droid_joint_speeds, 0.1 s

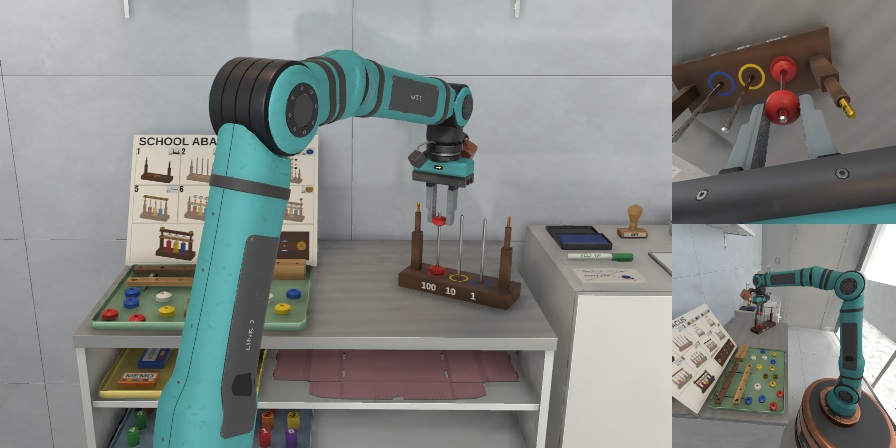R joints 17 14 89 0 78 -2, 759 -215 149, 0 0 -100, 26 97 0, 29. Camera -659 -412 599, 91 27 -31, 28 -96 0

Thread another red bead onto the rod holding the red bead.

[-0.01, 0.02, 0.12, 0.00, -0.15, 0.01, 1.00]
